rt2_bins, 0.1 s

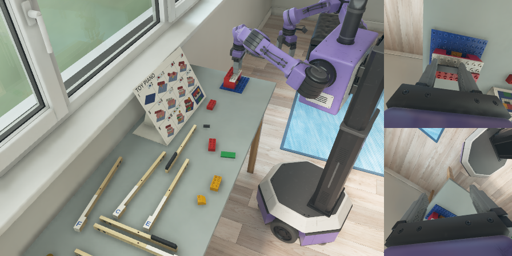R 367 -197 901, 0 0 -100, -88 48 0, 94. L 561 -49 816, 0 0 -100, -25 97 0, 47. Base. Camera -211 1339 1763, 47 -59 -66, -79 -61 -1

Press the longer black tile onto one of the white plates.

0 128 128 128 128 128 128 0 127 128 127 128 128 128 155 128 128 128
